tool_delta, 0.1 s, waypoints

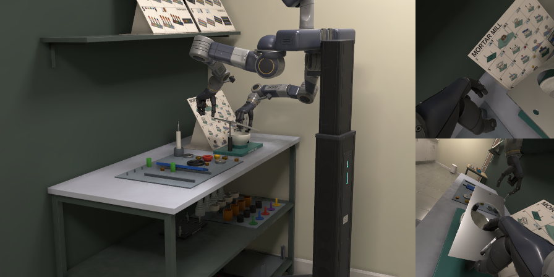R 191 537 2910, -5 97 -25, -73 -21 -65, 57, tips 10 7 124, 25 79 125, 8 78 125, -10 43 56, -22 42 51. L -6 434 2740, 0 100 0, 67 0 -74, 58, tips 16 -11 125, 24 -83 125, 6 -84 125, -10 -40 66, -21 -39 59. Base. Camera 644, 0 20 98, 100 1 0

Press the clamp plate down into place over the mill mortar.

R497502497497500503485t518538493i497484498m497485496r500500500l501500500 L536505500510500503501t501500500i500500500m500500500r499500500l500500501 B500500500
